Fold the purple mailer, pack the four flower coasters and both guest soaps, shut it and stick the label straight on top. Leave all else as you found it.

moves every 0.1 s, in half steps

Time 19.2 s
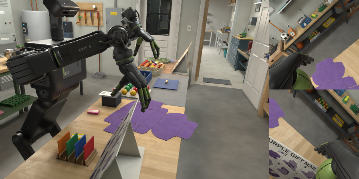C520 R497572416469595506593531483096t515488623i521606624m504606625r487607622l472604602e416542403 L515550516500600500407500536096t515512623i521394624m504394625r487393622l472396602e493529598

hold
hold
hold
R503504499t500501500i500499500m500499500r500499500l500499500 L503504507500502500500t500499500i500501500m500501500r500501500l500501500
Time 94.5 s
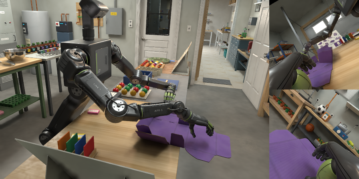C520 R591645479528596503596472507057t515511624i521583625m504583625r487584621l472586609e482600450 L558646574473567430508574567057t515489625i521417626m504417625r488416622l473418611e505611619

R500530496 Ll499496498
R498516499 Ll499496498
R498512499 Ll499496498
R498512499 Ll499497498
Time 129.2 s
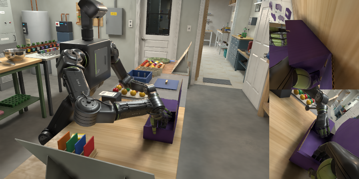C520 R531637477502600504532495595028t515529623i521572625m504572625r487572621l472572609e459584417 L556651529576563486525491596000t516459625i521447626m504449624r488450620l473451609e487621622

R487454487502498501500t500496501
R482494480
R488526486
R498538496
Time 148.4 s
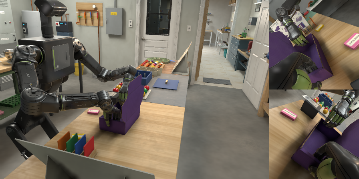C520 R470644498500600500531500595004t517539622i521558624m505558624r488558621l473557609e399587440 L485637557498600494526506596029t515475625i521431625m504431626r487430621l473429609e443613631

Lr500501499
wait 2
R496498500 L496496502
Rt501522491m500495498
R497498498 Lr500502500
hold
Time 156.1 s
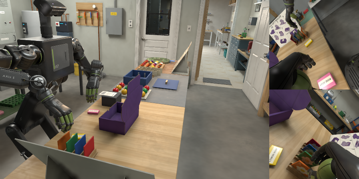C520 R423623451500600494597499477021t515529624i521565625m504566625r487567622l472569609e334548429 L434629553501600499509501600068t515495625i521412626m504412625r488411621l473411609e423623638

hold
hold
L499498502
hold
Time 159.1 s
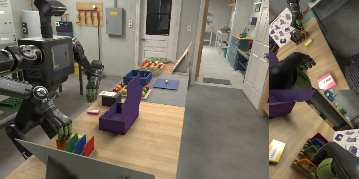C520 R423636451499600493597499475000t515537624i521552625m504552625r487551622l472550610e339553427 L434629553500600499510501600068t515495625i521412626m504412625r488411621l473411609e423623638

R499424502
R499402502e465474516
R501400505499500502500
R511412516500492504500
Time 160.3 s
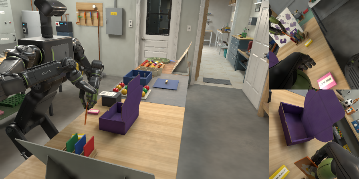C520 R447609479492598483593514533000t516538624i522553626m504552625r487549621l472549609e375570426 L434629553500600500510500600068t515495625i521412626m504412625r488411621l473411609e423623638

R569502586494448510500e628520540
R567502587494450510500e622514550
R567500587494450510500
R568502588494450510500
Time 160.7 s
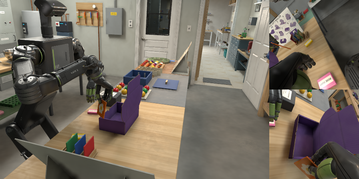C520 R461609495491596475576523561000t516538624i522553626m504552625r487549621l472549609e403573437 L434629553500600500510500600068t515495625i521412626m504412625r488411621l473411609e424623638

R568504585494450510500
R564508580494452510500
R555518571492456509500
R540542554488466509500
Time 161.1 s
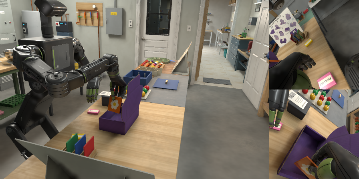C520 R477612514493594466543534584000t516538624i522553626m504552625r487549621l472549609e423573455 L434629554500600499510501600068t515495625i521412626m504412625r488411621l473411609e424623638

R524566533482478510500
R511588516479488511500
R501596505479494508500
R497584501484498504500
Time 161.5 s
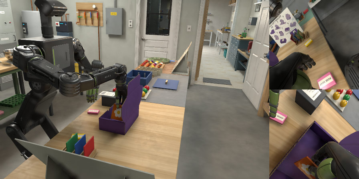C520 R481630519490587452529549582000t516538624i522553626m504552625r487549621l472549609e429578467 L434629554500600499510501600068t515495625i521412626m504412625r488411621l473411609e423623638

R498560499492498502500t501512496i499492497m500498499
R498528499t500504499i500497499m500499500r500499500
R497504498t500499500i500501500m500501500r500501500l500501500
R495492497t500497500i500503500m500503500r500504500l500504500
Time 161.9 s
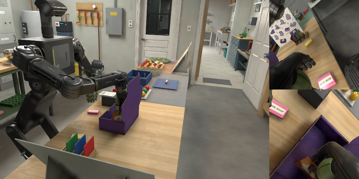C520 R481638518489585448528553580002t516536624i522554626m504552626r487549622l472549609e429581470 L434629554500600499510501600068t515495625i521412626m504412625r488411621l473411609e423623638

R495492497t500495500i500505500m500505500l500505500
Rt499488500i500513499m500514500r500513500l499516500
R498496499t499491500r500510500l500516500
Rt499496500i499508500r500509500
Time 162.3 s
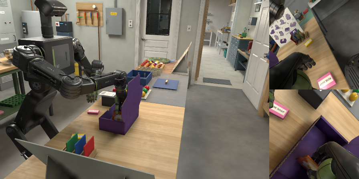C520 R480637518489585448528552580023t515527624i522565625m504564625r487560621l472563610e429581469 L434629554500600499510501600068t515495625i521412626m504412625r488411621l473411609e423623638

Ri499502500r500507500l501506500
hold
hold
hold
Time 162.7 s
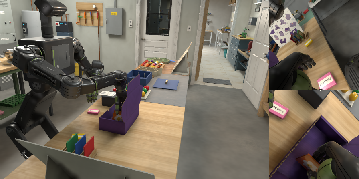C520 R480637518489585448528552580025t515527624i521567625m504567625r487567621l473569610e429581469 L434629554500600499510501600068t515495625i521412626m504412625r488411621l473411609e423623638

R497498498
hold
hold
hold
R502518513
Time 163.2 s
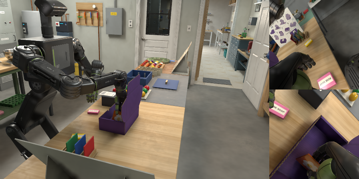C520 R480637518489585448528552580025t515527624i521567625m504567625r487567621l473569610e429581469 L434629554500600499510501600068t515495625i521412626m504412625r488411621l473411609e423623638

R508538526e510510530
R507546527
R507540523
R507530527
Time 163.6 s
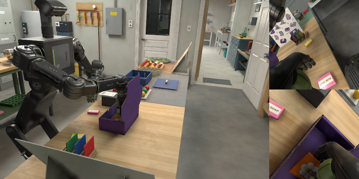C520 R482646523489585448528553580025t515527624i521567625m504567625r487567621l473569610e431584475 L434629554500600499510501600068t515495625i521412626m504412625r488411621l473411609e423623638

R508512533
R509482531
R508454526
R503424514 L498498499
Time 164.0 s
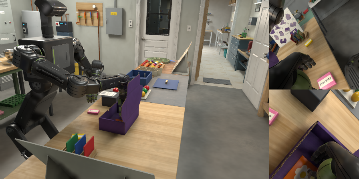C520 R484643530489585448528552580025t515527624i521567625m504567625r487567621l473569610e433583481 L434629554500600499510501600068t515495625i521412626m504412625r488411621l473411609e423623638

R497406501500502500500
R488412481502510497500
R477432465504518493500
R463458441504530489500
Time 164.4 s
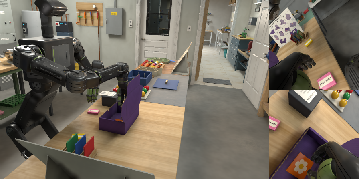C520 R482626527488586450535550579025t515527624i521567625m504567625r487567621l473569610e433576474 L434629554500600499510501600068t515495625i521412626m504412625r488411621l473411609e423623638

R452480422506538487500i500501500e448500401
R443492409508544486500i500499500e430506392
R442496407509546485500e418508397
R442496407509546485500i500499500
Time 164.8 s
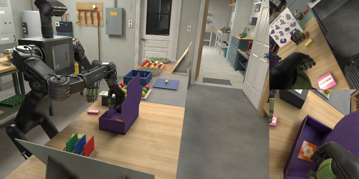C520 R471624509485590460564540566025t515527624i521566625m504567625r487567621l473569610e419577452 L434629554500600499510501600068t515495625i521412626m504412625r488411621l473411609e423623638

R442498407509546485500
R443498409509546485500
R443496409508546484500i500501500m500499500
R441496408508544484500t500505499i500498500m500498499
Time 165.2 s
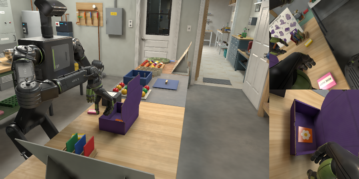C520 R459623489485595472587526542025t515527624i521566625m504567625r487567621l473569610e395578435 L434629553500600499510501600068t515495625i521412626m504412625r488411621l473411609e423623638

R441498408509544485500t500500501i500501500m500499500
R441498408509546485500t500505499i500498499m500499499
R443496409508546486500t500499500i500501500m500501500r500499500l500499500
R443496409509546485500t500499500
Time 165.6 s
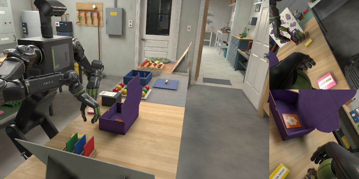C520 R446623469489598484599513511020t515531624i521565624m504565625r487567621l473569610e368571426 L434629553500600499510501600068t515495625i521412626m504412625r488411621l473411609e423623638

R443498409508546484500i500501501m500500501
R440498410508546484500
R445496418507542485500
R464496450505526491500
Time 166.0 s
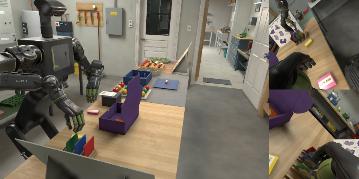C520 R434623450498600493598501478023t515528624i521566625m504566626r487566621l473568610e344557426 L434629553500600499510501600068t515495625i521412626m504412625r488411621l473411609e424623638

hold
hold
hold
hold
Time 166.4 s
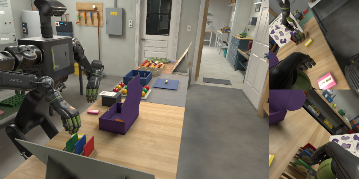C520 R433623448498600494597500474023t515528624i521566625m504566626r487566621l473568610e342555427 L434629553500600499510501600068t515495625i521412626m504412625r488411621l473411609e423623638

hold
hold
R501498503
hold
hold
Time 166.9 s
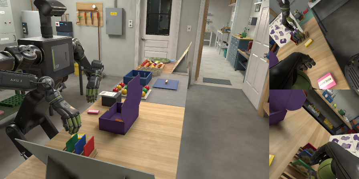C520 R433623448498600494597500474023t515528624i521566625m504566626r487566621l473568610e342555427 L434629553500600500510500600068t515495625i521412626m504412625r488411621l473411609e424623638

hold
R501524503500504500500
R501550503500508500500
R501556503
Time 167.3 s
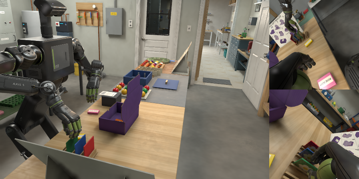C520 R433629448498600494596500472023t515528624i521566625m504566626r487566621l473568610e344557426 L434629553500600499510501600068t515495625i521412626m504412625r488411621l473411609e424623638

R499548502
R498528503
hold
R501498503
Rt500505500i500495500m500494500r500496500l500495500
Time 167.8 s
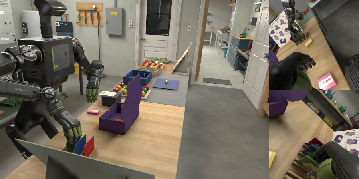C520 R433636448498600494596500471023t515528624i521566625m504566626r487566621l473568610e346560426 L434629553500600499510501600068t515495625i521412626m504412625r488411621l473411609e424623638

hold
R499498502i500494500m500494500r500496500l500494500
Rt500504500i500494500m500494500r500496500l500494500
Rt500504500i500494500m500494500r500496500l500494500
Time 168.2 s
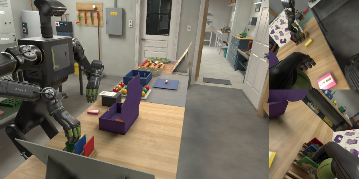C520 R433636448498600494596500471011t515533624i521560626m504558626r487562621l473561610e346560426 L434629553500600500510500600068t515495625i521412626m504412625r488411621l473411609e424623638

Rt500504500i500494500m500494500r500496500l500494500
Rt500504500i500494500m500494499r500495500l500494499
Rt500502500i500494499m500499499
Rt501506498i500497498m500498498r500491500l500495500
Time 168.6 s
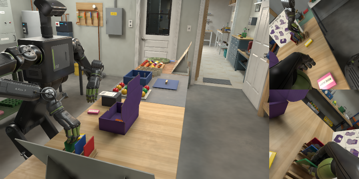C520 R433636448498600494596500471003t515536625i521554626m504554626r487556621l473554609e346560426 L434629553500600499510500600068t515495625i521412626m504412625r488411621l473411609e424623638

Rt501513495i500495497m500496498
Rt502517493i499493496m500495497
Rm500495498
Rt502517494r501495498l500499500
Rl500498499
Ri500494498
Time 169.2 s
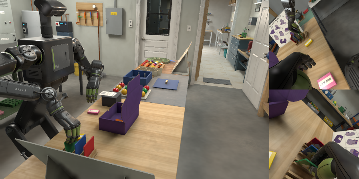C520 R433636448498600494596500472001t515537624i520553624m503553625r487552623l472551609e346560426 L434629553500600499510501600068t515495625i521412626m504412625r488411621l473411609e424623638

R499492502
R499462502
R501428503
R499406502
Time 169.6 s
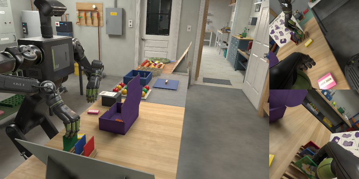C520 R433626448498600494596500471000t516539624i520555625m503552625r487550622l472550609e344557426 L434629553500600499510501600068t515495625i521412626m504412625r488411621l473411609e424623638

R500402504t500515494i500491496
R507412516499492502500
R519430530498482503500
R534456551496470507500
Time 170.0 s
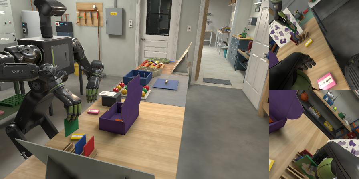C520 R435610451498600493597501477000t516539624i521555625m503552625r487549622l472549609e343555426 L434629553500600499510501600068t515495625i521412626m504412625r488411621l473411609e424623638

R548480571494460510500e586548484
R557496584494452510500e607554492
R560500590494448510500e617550500
R557504591494448513500e621548512
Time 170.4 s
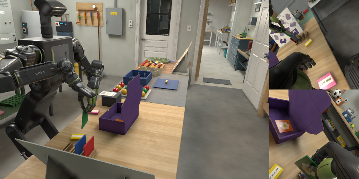C520 R446608467493599487599508511000t516539624i521555625m503552625r487549622l472549609e365566425 L434629553500600500510500600068t515495625i521412626m504412625r488411621l473411609e424623638

R557502591493448512500e622540522
R557502591494448510500
R557502591494446510500
R556500592494446510500
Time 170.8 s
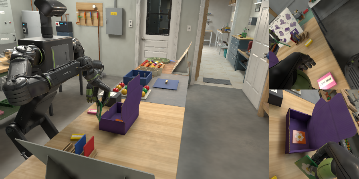C520 R461609489491597478583520552000t516539624i521555625m503552625r487549622l472549609e391573432 L434629553500600500510500600068t515495625i521412626m504412625r488411621l473411609e424623638

R555502591494448510500t498514495r501497498
R556502590494448510500
R556504590494448510500
R552508585494450510500
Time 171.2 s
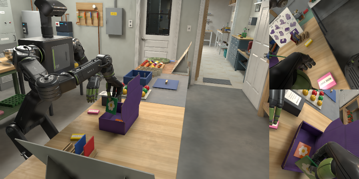C520 R473610508492595469554530579000t516538624i521555625m503552625r488549621l472549609e414574446 L434629553500600499510500600068t515495625i521412626m504412625r488411621l473411609e424623638

R547518577491456511500
R533538557487466511500
R520562536482476510500
R509584517480486509500e527516549
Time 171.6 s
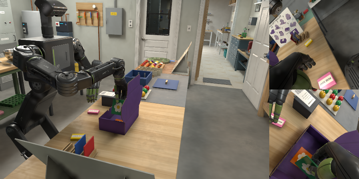C520 R480621519492590457532543585000t516538624i521555625m503552625r488549621l472549609e427575462 L434629554500600499510501600068t515495625i521412626m504412625r488411621l473411609e424623638

R501592505479494508500
R498580499485498505500
R497558501492498502500t498511496i499493498m501498499r500499499
R498528499t499504499i500498500m500499500r500499500
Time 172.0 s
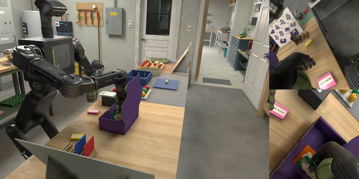C520 R481636518489585448528552580000t516538624i521555625m504552625r488549621l472549609e430580469 L434629554500600499510501600068t515495625i521412626m504412625r488411621l473411609e424623638

R497504498t500499500i500501500m500501500r500501500l500501500
R496492495t500497500i500503500m499503500r500503500l500504500
R497490498t500495500i500505500m500505500r500504499l500505500
Rt500488500i500512500m500514500r500513500l499517501
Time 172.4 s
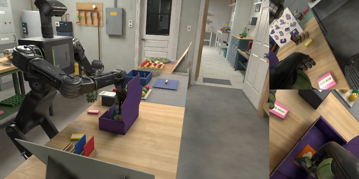C520 R480636518490585448528552580009t516534624i521559626m503556625r487553621l473554609e429580469 L434629554500600499510501600068t515495625i521412626m504412625r488411621l473411609e424623638

Rt500491500i500509500m500512500r501510500l499512501
Rm500508500r500510501l500512500
Rt499499500r500507501l501506499
Rm501500500
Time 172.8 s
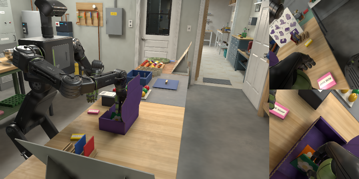C520 R480636518490585448528552580025t515527624i521567626m503567625r488565622l472568609e429580469 L434629554500600499510501600068t515495625i521412626m504412625r488411621l473411609e424623638

Rr500503500l500502500
R497498498
R495498497
hold
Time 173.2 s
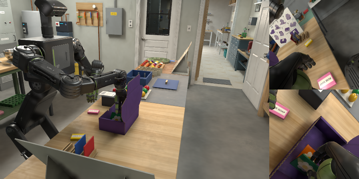C520 R480636518490585448528552580025t515527624i521567626m504567625r488567622l472569609e429580468 L434629554500600499510501600068t515495625i521412626m504412625r488411621l473411609e424623638

hold
R498498499
hold
R500508507
R505526519
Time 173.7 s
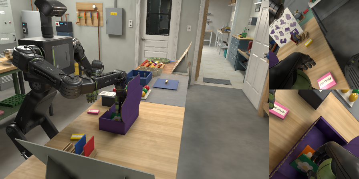C520 R480637519490585448528552580025t515527624i521567626m504567625r488567622l472569609e429580469 L434629554500600499510501600068t515495625i521412626m504412625r488411621l473411609e424623638

R508540526
R507544523
R505538522500500500500
R506524529
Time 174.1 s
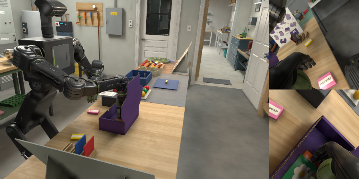C520 R482646524489585448528553580025t515527624i521567626m504567625r488567622l472569609e431585475 L434629554500600499510501600068t515495625i521412626m504412625r488411621l473411609e424623638

R508500533
R509474531
R508446521
R504418509
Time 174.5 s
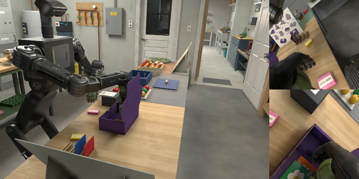C520 R484641530490585448528553580025t515527624i521567626m504567625r488567622l472569609e433583481 L434629554500600499510501600068t515495625i521412626m504412625r488411621l473411609e424623638

R494408491501506498500e508454479
R485420475503514495500
R476444451505524491500
R465472427507534488500
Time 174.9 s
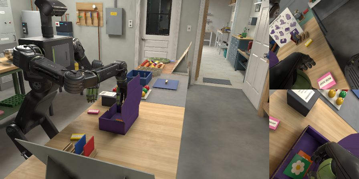C520 R481624523488587452541548577025t515527624i521567626m504567625r488567622l472569609e432576472 L434629554500600499510501600068t515495625i521412626m504412625r488411621l473411609e423623638

R456488410508542486500
R455494405508544486500
R453496404509546485500
R452498406508546484500
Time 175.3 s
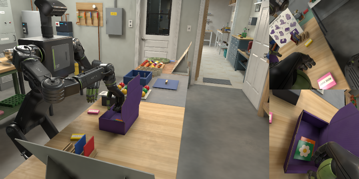C520 R471624503484592463570537561025t515527624i521567626m504567625r488567622l472569609e417578450 L434629553500600499510501600068t515495625i521412626m504412625r488411621l473411609e423623638

R452496406508546484500
R453496404509546485500e401492428
R453498404509546485500t500501500i500499500r500499500l500499500
R455496405508546484500
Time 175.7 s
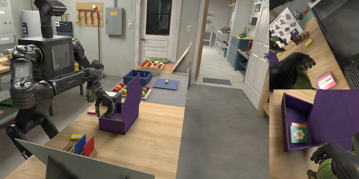C520 R461623482485596476591523535025t515527624i521566626m504567625r488567621l472569609e394577434 L434629553500600499510501600068t515495625i521412626m504412625r488411621l473411609e423623638

R452498406508544484500
R452498406509544485500
R452498406509546485500m500499500
R454496407509546485500
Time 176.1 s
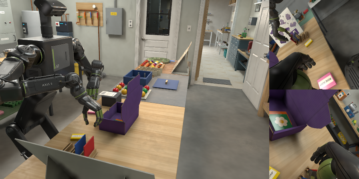C520 R451623462491599487600509503024t515528624i521566626m504566625r488566621l472569609e370572426 L434629553500600499510501600068t515495625i521412626m504412625r488411621l473411609e423623638

R453496408508546484500
R453496408508546484500
R461496430507534488500
R480496467503516495500
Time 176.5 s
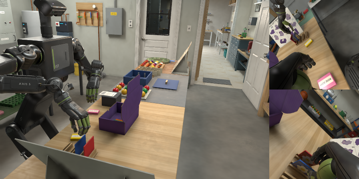C520 R443623446498600494597500476023t515528624i521566626m504566625r488566621l472569609e350561425 L434629553500600499510501600068t515495625i521412626m504412625r488411621l473411609e423623638

hold
hold
hold
hold
R499498502
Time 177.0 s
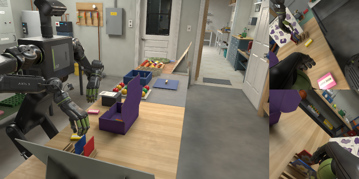C520 R443623445498600494597500475023t515528624i521566626m504566625r488566621l472569609e349561425 L434629553500600499510500600068t515495625i521412626m504412625r488411621l473411609e423623638

R501498503
R501498505
hold
hold
